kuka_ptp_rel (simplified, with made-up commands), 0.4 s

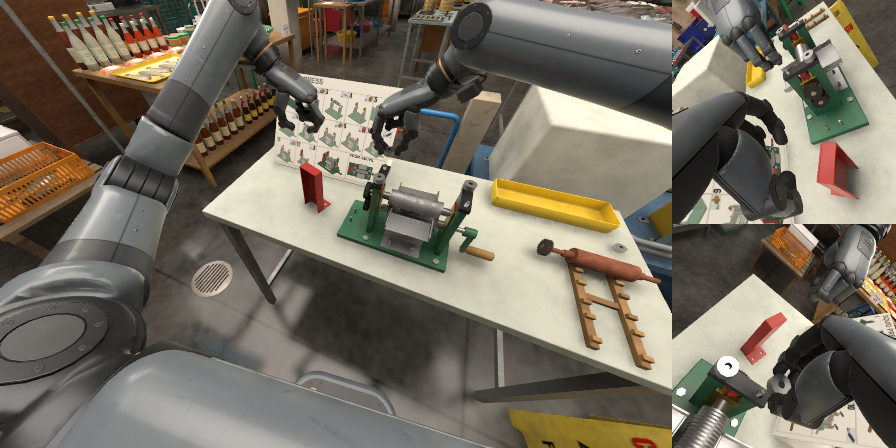R joints 100 54 -77 93 122 -59 -24, 583 12 1041, 1 0 -100, 16 99 0, 17, tips 16 31 123, 25 65 125, 6 63 124, -14 43 56. L joints 60 52 -18 82 99 -102 -43, 610 229 1038, -1 0 -100, -11 99 0, 17, tips 17 -23 108, 26 -70 109, 6 -44 75, -13 -40 67. Torso joints 561. Base. Head 14 50. Camera 125 20 1311, 62 16 -77, 25 -97 0

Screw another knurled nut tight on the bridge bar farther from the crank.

R: PTP_REL {A1 -0.89, A2 -0.54, A3 -0.40, A4 0.92, A5 -0.98, A6 1.20, A7 0.23}
R: GRIP(1.4)
L: PTP_REL {A1 -0.07, A2 0.06, A3 0.06, A4 0.03, A5 0.04, A6 -0.01, A7 -0.04}
L: GRIP(16.5)
